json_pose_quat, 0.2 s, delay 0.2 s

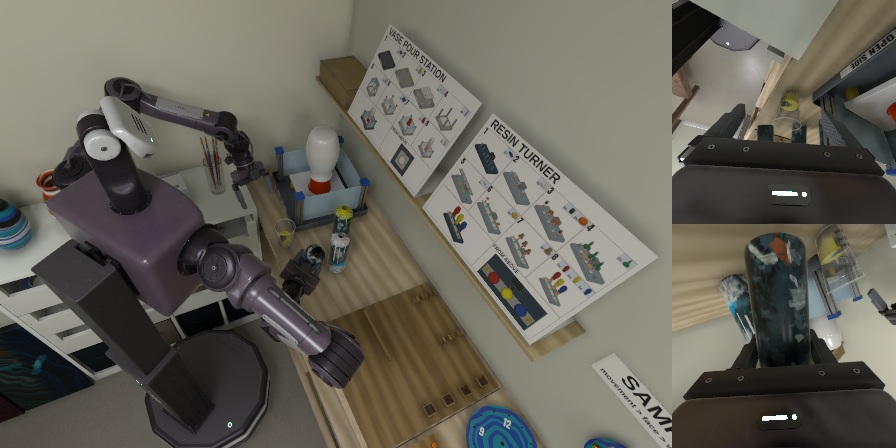R 372 -263 145, 94 18 -30, -8 94 34, 64. L 480 29 162, -18 -47 -86, 97 -22 -8, 110. Base. Camera -220 -591 1174, 58 25 -78, 50 -86 9
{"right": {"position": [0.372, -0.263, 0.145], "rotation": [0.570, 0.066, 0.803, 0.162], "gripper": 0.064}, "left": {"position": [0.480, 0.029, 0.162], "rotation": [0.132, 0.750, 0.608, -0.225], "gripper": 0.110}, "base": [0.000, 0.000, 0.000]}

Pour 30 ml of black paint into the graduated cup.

{"right": {"position": [0.404, -0.372, 0.138], "rotation": [0.601, 0.130, 0.788, -0.024], "gripper": 0.054}, "left": {"position": [0.481, 0.029, 0.162]}}
